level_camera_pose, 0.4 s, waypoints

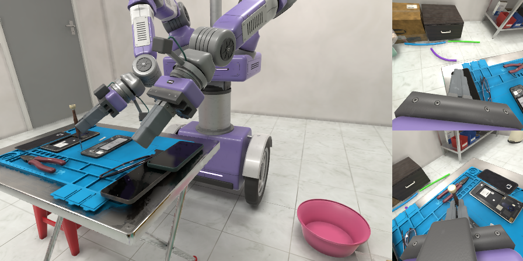R -303 190 573, -75 55 -37, -44 0 90, 7. L -98 151 373, -58 64 -50, -65 0 76, 0. Camera 272, -1 35 94, 100 4 0
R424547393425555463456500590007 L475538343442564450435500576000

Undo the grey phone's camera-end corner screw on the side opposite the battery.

R425548393418555485482500598000
